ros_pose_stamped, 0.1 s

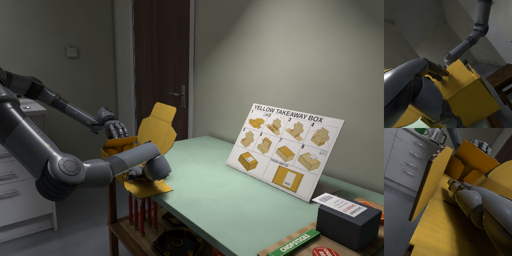R 513 -118 758, -9 38 -92, 18 92 36, 28, tips 58 103 74, 33 143 96, 6 153 101, -22 145 96. L 541 105 887, -4 -63 -78, 6 78 -63, 96, tips 17 13 122, 29 -106 123, 6 -109 125, -18 -107 121. Base. Camera 55 -1101 1261, 58 78 -23, 80 -60 2
right_pose: {position: {x: 0.5135, y: -0.1175, z: 0.7575}, orientation: {x: -0.078, y: -0.977, z: -0.190, w: 0.062}}
right_gripper: {position: 0.0282}
right_thumb: {thumb_x: 0.0579, thumb_y: 0.1030, thumb_z: 0.0739}
right_index: {index_x: 0.0333, index_y: 0.1425, index_z: 0.0962}
right_middle: {middle_x: 0.0056, middle_y: 0.1530, middle_z: 0.1013}
right_ring: {ring_x: -0.0220, ring_y: 0.1453, ring_z: 0.0956}
left_pose: {position: {x: 0.5413, y: 0.1052, z: 0.8868}, orientation: {x: -0.033, y: -0.943, z: 0.332, w: 0.011}}
left_gripper: {position: 0.0960}
left_thumb: {thumb_x: 0.0171, thumb_y: 0.0127, thumb_z: 0.1220}
left_index: {index_x: 0.0291, index_y: -0.1065, index_z: 0.1233}
left_middle: {middle_x: 0.0056, middle_y: -0.1085, middle_z: 0.1246}
left_ring: {ring_x: -0.0180, ring_y: -0.1068, ring_z: 0.1206}
base: {forward: 0.0000, left: 0.0000, turn_left: 0.000}

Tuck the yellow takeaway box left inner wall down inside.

right_pose: {position: {x: 0.5105, y: -0.1219, z: 0.7383}, orientation: {x: -0.091, y: -0.980, z: -0.146, w: 0.096}}
right_gripper: {position: 0.0262}
right_thumb: {thumb_x: 0.0573, thumb_y: 0.1033, thumb_z: 0.0739}
right_index: {index_x: 0.0330, index_y: 0.1422, index_z: 0.0965}
right_middle: {middle_x: 0.0046, middle_y: 0.1478, middle_z: 0.1071}
right_ring: {ring_x: -0.0181, ring_y: 0.1151, ring_z: 0.1186}
left_pose: {position: {x: 0.5446, y: 0.1040, z: 0.8837}, orientation: {x: -0.032, y: -0.943, z: 0.330, w: 0.013}}
left_thumb: {thumb_x: 0.0171, thumb_y: 0.0130, thumb_z: 0.1225}
left_index: {index_x: 0.0293, index_y: -0.1064, index_z: 0.1235}
left_middle: {middle_x: 0.0056, middle_y: -0.1095, middle_z: 0.1238}
left_ring: {ring_x: -0.0176, ring_y: -0.1069, ring_z: 0.1206}
